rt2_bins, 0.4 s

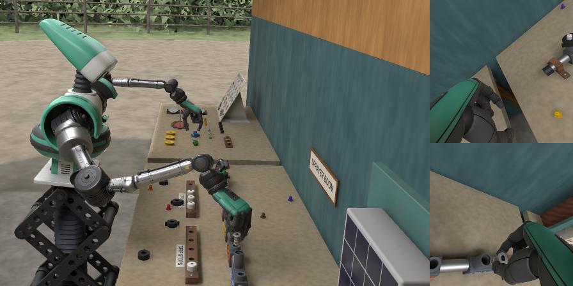R 560 -581 996, 0 -6 -100, 86 -50 3, 1, tips 15 37 125, 15 61 126, 7 45 63, -10 42 56, -22 42 51. L 448 447 1029, 1 0 -100, -100 1 -1, 23, tips 15 -20 124, 15 -73 125, 7 -43 74, -10 -40 66, -21 -39 60. Base. Camera 408 -1854 1632, 6 96 -28, 100 -5 4

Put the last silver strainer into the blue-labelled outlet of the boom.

0 132 125 128 126 127 126 255 128 128 128 128 128 128 128 128 128 127 129 128 128 128 128 128 128 128 128 128 128 194 128 128 128 128 128 128 128 128 128 128 128 128 128 128 128 128 128 128
